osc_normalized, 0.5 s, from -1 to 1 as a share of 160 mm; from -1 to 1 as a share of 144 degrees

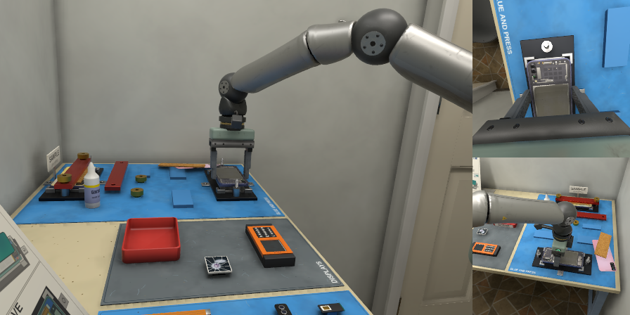R 533 -446 37, 0 9 -100, 100 -1 0, 76. Base. Camera 729 413 299, -23 -94 -24, -97 22 6

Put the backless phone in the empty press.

[0.002, -0.002, -0.026, 0.000, 0.000, 0.000, -0.25, 0.000, 0.000, 0.000]
